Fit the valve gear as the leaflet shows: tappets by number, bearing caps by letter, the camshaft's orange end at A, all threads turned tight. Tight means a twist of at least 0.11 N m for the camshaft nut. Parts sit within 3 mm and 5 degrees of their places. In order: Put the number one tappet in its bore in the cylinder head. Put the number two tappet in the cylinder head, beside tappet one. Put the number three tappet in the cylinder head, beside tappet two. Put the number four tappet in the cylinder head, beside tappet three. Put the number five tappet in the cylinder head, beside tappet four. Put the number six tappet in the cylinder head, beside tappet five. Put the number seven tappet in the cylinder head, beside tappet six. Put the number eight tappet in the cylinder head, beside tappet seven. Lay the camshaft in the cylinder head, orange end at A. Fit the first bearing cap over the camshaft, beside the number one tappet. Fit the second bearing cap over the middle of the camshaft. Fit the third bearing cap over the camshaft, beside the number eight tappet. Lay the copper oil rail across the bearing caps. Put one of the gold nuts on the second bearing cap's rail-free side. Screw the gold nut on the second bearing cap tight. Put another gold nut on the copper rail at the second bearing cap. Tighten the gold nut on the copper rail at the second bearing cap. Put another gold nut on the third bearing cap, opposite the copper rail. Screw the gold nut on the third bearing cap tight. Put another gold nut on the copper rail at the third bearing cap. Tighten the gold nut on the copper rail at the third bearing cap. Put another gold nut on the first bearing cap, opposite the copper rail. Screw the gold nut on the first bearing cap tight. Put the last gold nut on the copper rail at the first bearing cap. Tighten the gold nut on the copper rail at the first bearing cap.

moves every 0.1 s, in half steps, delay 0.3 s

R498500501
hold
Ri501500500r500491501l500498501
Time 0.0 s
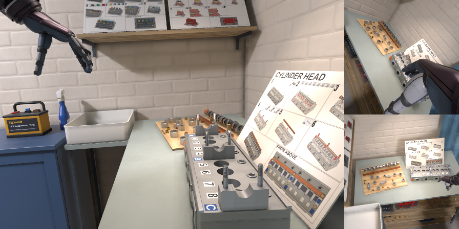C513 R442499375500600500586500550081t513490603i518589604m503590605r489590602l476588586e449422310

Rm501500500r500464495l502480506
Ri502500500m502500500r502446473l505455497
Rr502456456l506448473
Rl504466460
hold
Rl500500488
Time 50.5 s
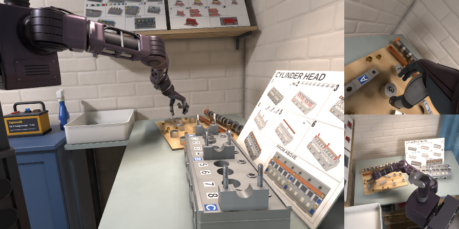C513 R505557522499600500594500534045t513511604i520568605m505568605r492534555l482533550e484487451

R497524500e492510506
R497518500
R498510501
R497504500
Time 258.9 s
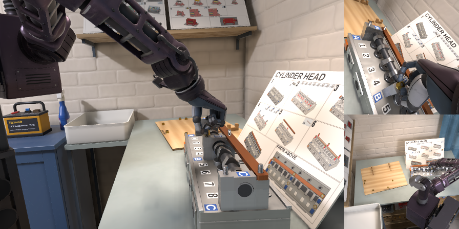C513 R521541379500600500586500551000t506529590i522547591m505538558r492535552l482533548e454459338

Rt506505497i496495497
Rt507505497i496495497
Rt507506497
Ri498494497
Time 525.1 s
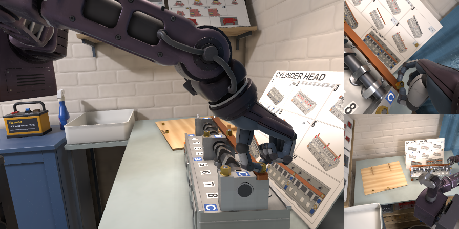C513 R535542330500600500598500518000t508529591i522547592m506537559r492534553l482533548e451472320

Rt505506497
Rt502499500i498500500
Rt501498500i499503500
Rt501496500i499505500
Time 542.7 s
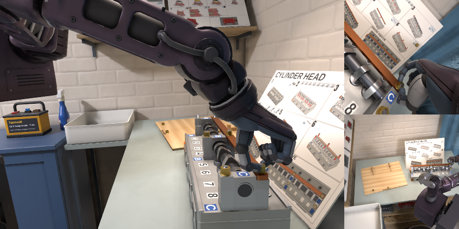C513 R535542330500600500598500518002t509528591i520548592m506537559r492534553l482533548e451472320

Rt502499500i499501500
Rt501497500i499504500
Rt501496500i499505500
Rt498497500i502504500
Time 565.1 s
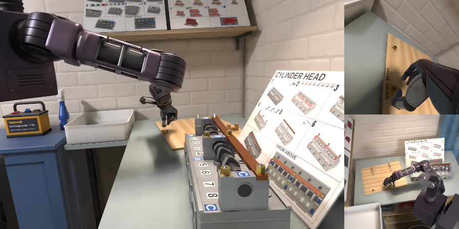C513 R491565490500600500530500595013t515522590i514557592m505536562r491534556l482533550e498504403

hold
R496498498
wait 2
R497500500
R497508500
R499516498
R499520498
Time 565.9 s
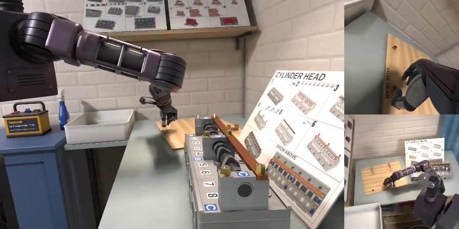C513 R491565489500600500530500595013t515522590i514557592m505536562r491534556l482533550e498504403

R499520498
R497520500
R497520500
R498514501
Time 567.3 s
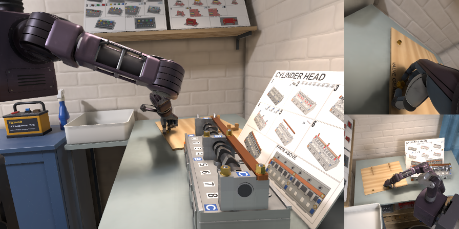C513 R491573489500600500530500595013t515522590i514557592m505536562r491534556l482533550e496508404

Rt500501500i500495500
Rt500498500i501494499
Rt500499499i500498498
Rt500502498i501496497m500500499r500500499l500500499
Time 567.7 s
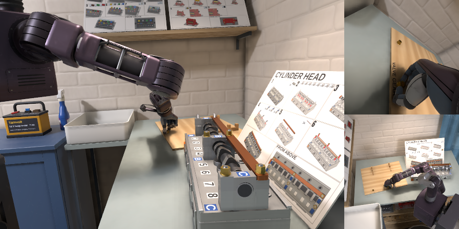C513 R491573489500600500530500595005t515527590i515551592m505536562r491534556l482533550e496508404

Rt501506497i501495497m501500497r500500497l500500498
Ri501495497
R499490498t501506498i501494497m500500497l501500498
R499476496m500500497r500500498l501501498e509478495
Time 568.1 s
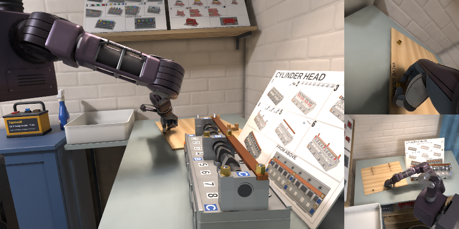C513 R491573489500600500530500595004t515526590i515548591m505536561r491534555l482533549e496508404

R506462482500494500500i501493497r500500498e515468480
R518454462500488500500t500506498m500500497r500500498l500500498
R526452440500480500500r500500498l500500498
R533452424500476500500
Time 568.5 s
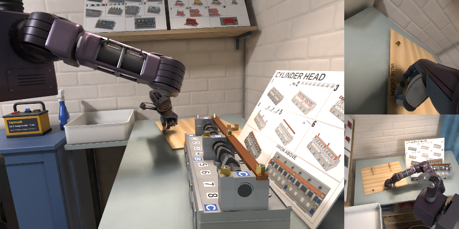C513 R491570489500600500530500595003t515526590i515548591m505536557r492534552l483533547e497507403

R537450413500472500500m500500498r500500498l500501498
R539448411500472500500
R539448411498472501500
R539448411498472501500m500501499r500501499l500501499
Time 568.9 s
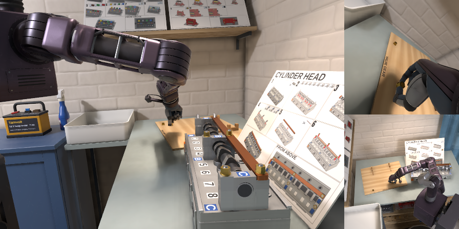C513 R498560475500600500516500599003t515526590i515548591m505536555r492534550l482534544e501498391

R539448411498472501500
R540448413500472500500
R538450414500472500500
R537454418498472501500r500501499
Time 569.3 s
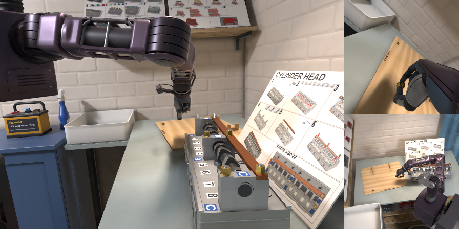C513 R506549457500600500496500600003t514526590i515548591m505537553r492534548l482535543e500488373

R533458427498476501500
R529464435500478500500
R526474443500482500500
R520486452498486501500
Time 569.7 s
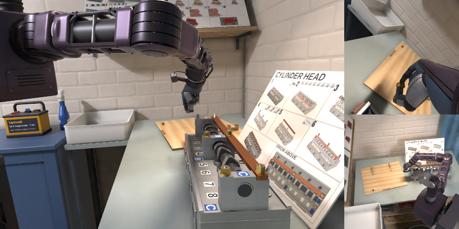C513 R514540439500600500477500597004t514526590i515548591m505537553r492535548l482535543e495484359

R513498469498492501500
R507512486
R502516496
R498510501
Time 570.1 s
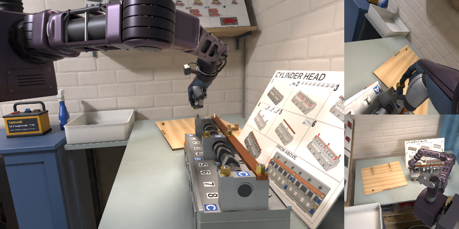C513 R519535428500600501466499594004t514526590i515548591m505537553r492536547l482535543e492482354

hold
hold
hold
hold
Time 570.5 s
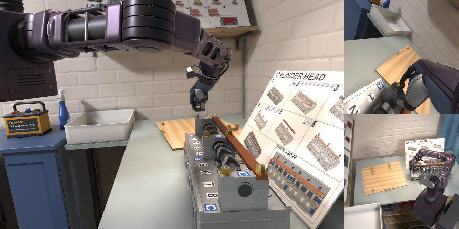C513 R520538427500600500465500594004t514526590i515548592m505537553r492536547l482535543e492482354

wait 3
R498500504503500500500
R499502508506500501500
R499506508506498501500
R498508504
R497510503501500502500
R498512501
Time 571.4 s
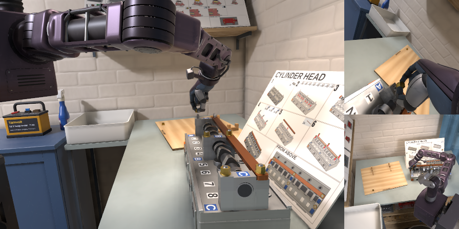C513 R520538428499600502465497594004t514526590i515548592m505537553r492536547l482535543e492482354

R498512501
R498510501
R498506501
hold
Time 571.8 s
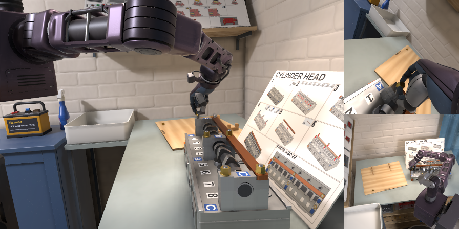C513 R520540428498600503465496594004t514526590i515548592m505537553r492536547l482535543e493483355

hold
Rt501504499i501496498
Rt500501500i500499500
Rt500498500i500502500
Rt500496500i500504500
Rt499494501i499505500
Rt499496500
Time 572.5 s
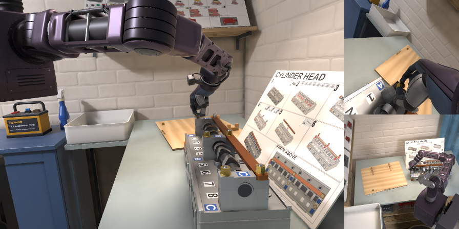C513 R520542428499600504465496593004t515526590i515548592m505537553r492536547l482535543e493483355

Rt500501500i499504500m500499504r500499503l500499501
Rm500499506l500498505
R497498500499500498500i500502500m500499506r500498504l500499503
R497498500495500497500m500500505r500499505l500499502
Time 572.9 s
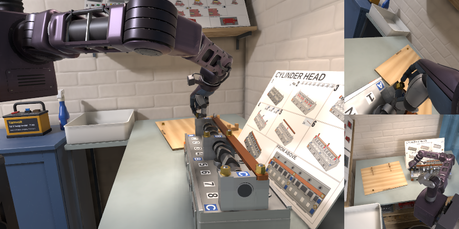C513 R520542428499600503465496593012t514520591i515553592m505537553r492536547l482535543e493483355

R499496498492500496500m500500504l501499502
Rl501499503
R497498500r500500502
hold
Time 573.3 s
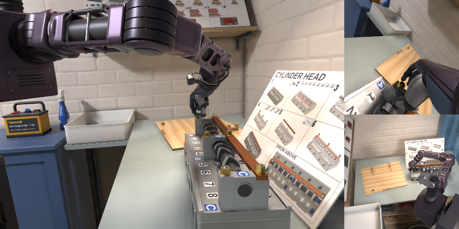C513 R520542428500600501465499594010t514523590i515555592m505536560r492533553l482533546e493483355

Rl500500501
Rt500503500i500496500l500500501
Rt500505500i500495500
Ri500495500
Ri501495500
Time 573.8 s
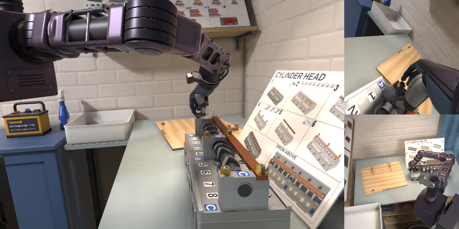C513 R520541428500600500465500594010t514523590i515555592m505536562r492533555l482532549e493483355

Rt500497500i501495500
Rt500498499i500499499
Rt500501499i500497498m500500499r500500499l500500499
Rt501504498i501496497m500500497r500500497l500500498
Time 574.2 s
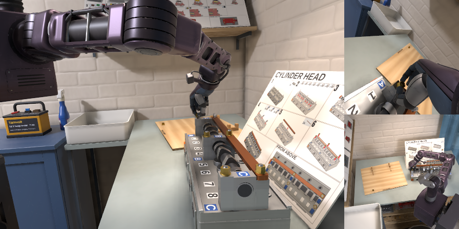C513 R520541428500600500465500594004t514527591i515550592m505536562r492533555l482532550e493483355

Rl501500498
Rt500504499i501494498m500500497l501501498
Rt500504499m500500497r500500498l501501498
Rr500500498l500500498
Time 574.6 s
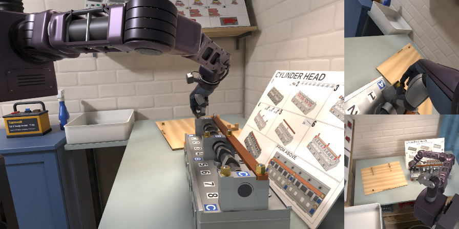C513 R520541428500600500465500594004t515527590i515549592m505536560r492533554l482533548e493483355

Ri501495497m500500497r500500498l500500498
Rr500500498l500500498
Rm500500497r500500498
hold
Rm500501498r500501498l500501499
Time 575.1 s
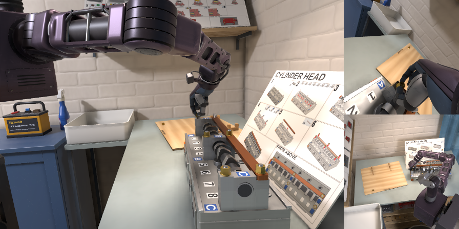C513 R520541428500600500465500594003t514527590i515549592m506536556r492533551l482533545e493483355

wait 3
Rm500501499r499501499l500501499
hold
hold
Ri501497498m500500501r500499501l500499501
Rt500498500i500504500m500499502r501499502l500499502
Rt500497500i501505500m500499503r500499503
Rt497497500i503503500l501500502
Rt493499500i506500500m500500502r500500502
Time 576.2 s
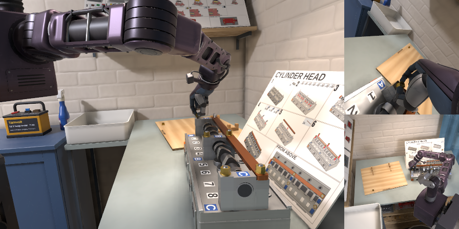C513 R520541428500600500465500594004t515527590i516549592m505538552r491535547l482535543e493483355

Rt491501500i508497500m500500502
Rt493503500i506496500r500500501l500500501
Rt498504500i502495500r500500501
Rt502507499i497493498m500500501
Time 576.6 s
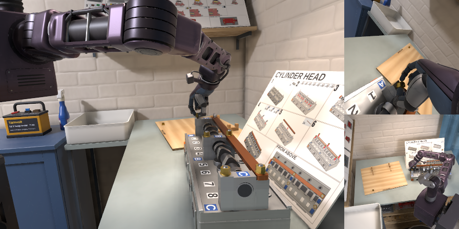C513 R520541428500600500465500594008t512524590i519553592m505537555r492534550l482534545e493483355

Rt505508498i495492497r500500501l500500501
Rt506506499
Rm500500501
Rt506505498
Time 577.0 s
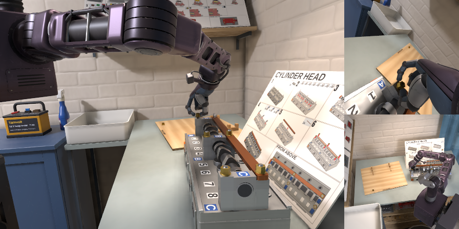C513 R520541428500600500465500594001t506528590i523547591m505537557r492534552l482534546e493483355

Ri496496497
Rt505505497r500500501
Rt505505497i496496497
Rt505505497i497495497
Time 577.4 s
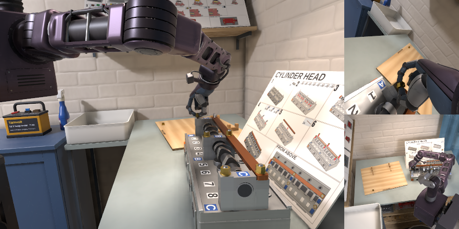C513 R520541428500600500465500594000t509529591i522546592m505537558r492534552l482534547e493483355

Rt504506497i497495497
Rt503506497
Rt500499499i498501499
Rt499497499i499504499
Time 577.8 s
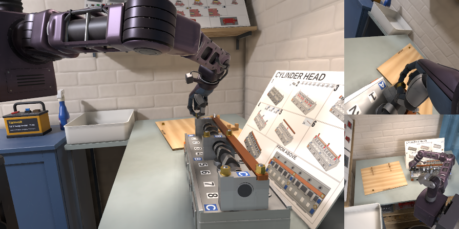C513 R519541427500600500465500593002t514528591i518548592m505537558r492534553l482534547e493483355

Rt499496499i499505499
Rt497497500i501504500
Rt494499500i505501500
Rt491501500i509498500l501499501
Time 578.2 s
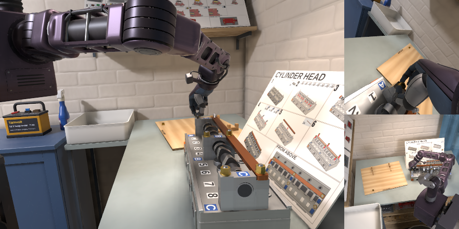C513 R519541428500600500465500594004t516527590i515550592m505537558r492534553l482534547e493483355

Rt490502500i508496500
Rt494504500i504495500
Rt500506499i499494499
Rt505508499i496492498
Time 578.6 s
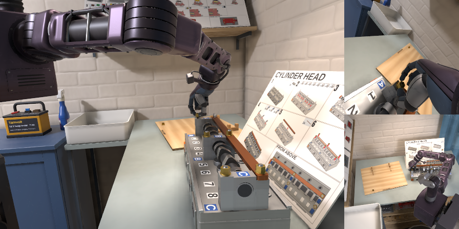C513 R520541428500600500465500594008t510524590i520553592m505537558r492534553l482534547e493483355

Rt506508498i496492497
Rt506505499i497495498
hold
Rt506504498i496496497
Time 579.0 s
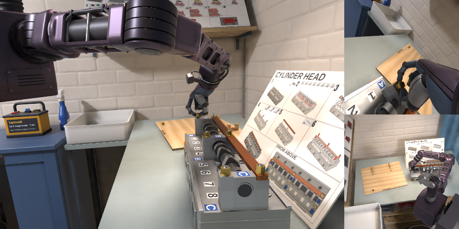C513 R520541428500600500465500594000t506529590i523546591m505537558r492534553l483533548e493483355

Rt506504497i496496497
Rt507505497i496496497
Ri496495497
Rt506506497
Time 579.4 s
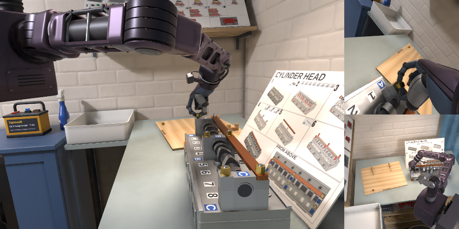C513 R520541428500600500465500594000t508529591i522546592m505537558r492534553l483533548e493483355

Rt505506497
Ri500494497
Rt502498500i499502500
Rt502497499i499505499
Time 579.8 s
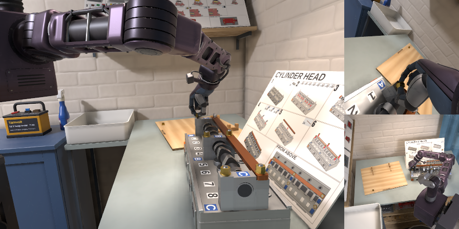C513 R520541428500600500465500594003t512528590i517549592m505537558r492534553l483533548e493483355

Rt500497500i500505500
Rt496498500i503502500
Rt492500500i508499500
Rt490502500i509497500
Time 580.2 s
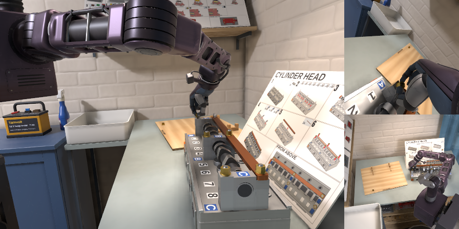C513 R520541428500600500465500594005t515526590i515551592m505537558r492534553l483533548e493483355

Rt493503500i506496500
Rt498505499i501495499
Rt503507499i497492498
Rt505508498i495492497
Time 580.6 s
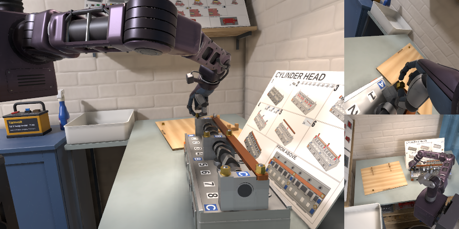C513 R520541428500600500465500594007t508525590i522552592m505537558r492534553l483533548e493483355

Rt506505499
hold
Rt507505498
Ri496495497
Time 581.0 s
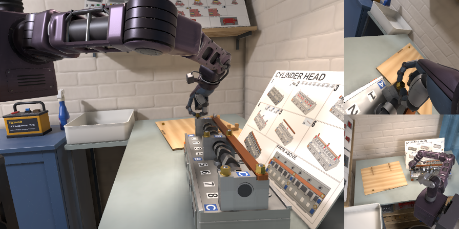C513 R520541428500600500465500594000t506529590i523546591m505537558r492534553l483533548e493483355

Rt507505497
Rt507505497i496495497
Ri497495497
Rt505506497
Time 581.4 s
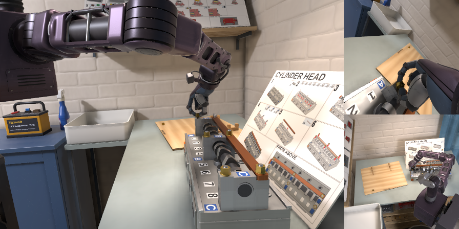C513 R520541428500600500465500594001t509528591i521547592m505537558r492534553l483533548e493483355

hold
Rt502499499i499501499
Rt501498499i499504499
Rt501497500i499505500
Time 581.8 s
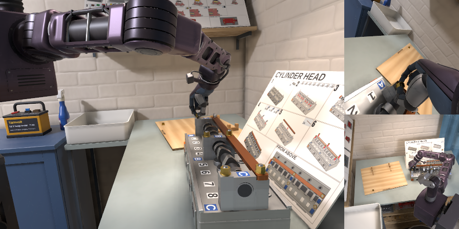C513 R520541428500600500465500594003t514527590i516548592m505537558r492534553l483533548e493483355

Rt498498500i502503500
Rt493499500i506501500
Rt490501500i509498500
R498500501t491502500i508497500
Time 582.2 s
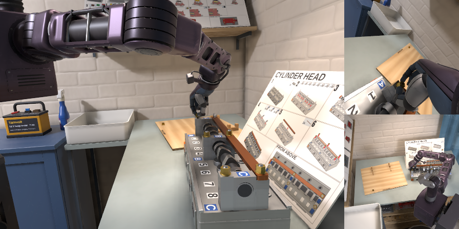C513 R520541428500600500465500594006t515525590i515552592m505537558r492534553l483533548e493483355

Rt496504500i503495500
Rt501506499i498493498
Rt505508498i495491497
Rt507506499
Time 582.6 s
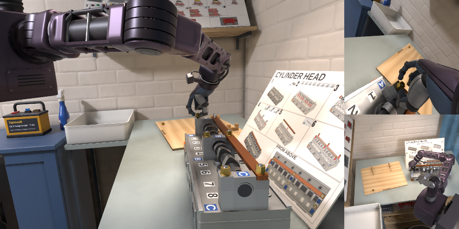C513 R520541428500600500465500594006t506525590i523552592m505537558r492534553l483533548e493483355

Rt506505499
hold
Rt505505497i496495497
Rt506505497i496496497
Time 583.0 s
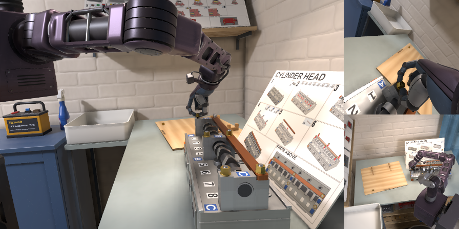C513 R520541428500600500465500594000t507529590i522546591m505537558r492534553l483533548e493483355

Rt507505497i496495497
Ri497495497
Rt506506497i497494497
Ri498494497
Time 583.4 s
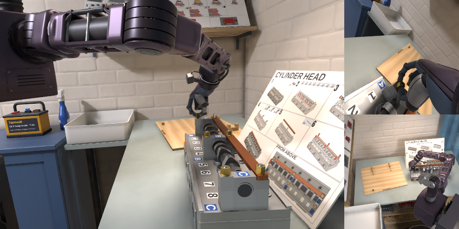C513 R520541428500600500465500594002t509528591i520547592m505537558r492534553l483533548e493483355

Rt502500500i498500500
Rt501498499i499503499
Rt501497499i499505499
Rt499498499i501504499
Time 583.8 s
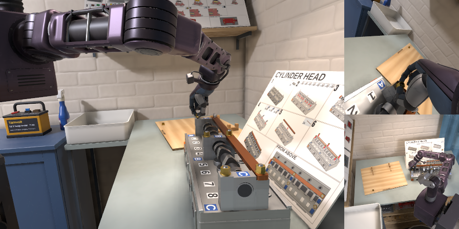C513 R520541428500600500465500594003t515527590i516548592m505537558r492534553l483533548e493483355

Rt495499500i505502500
Rt491501500i508499500
Rt490502500i508497500
Rt494503500i505496500
